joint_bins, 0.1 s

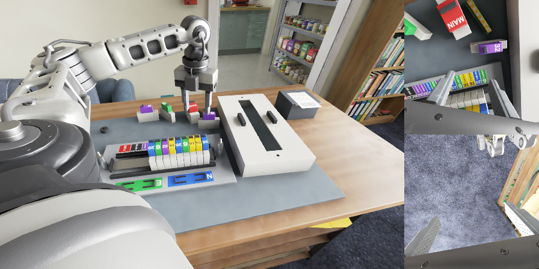R joints 10 121 17 112 -51 101 -153, 298 -358 300, 0 0 -100, 0 100 0, 110. L joints 80 79 -70 99 -90 100 50, 399 433 118, -1 -1 -100, 50 -86 0, 58. Torso joints 379. Base. Head 49 40. Camera 96 64 411, 51 58 -64, 75 -66 0

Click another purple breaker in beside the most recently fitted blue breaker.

128 128 128 128 128 128 128 255 127 121 128 119 124 126 139 134 128 128 128 128 128 128
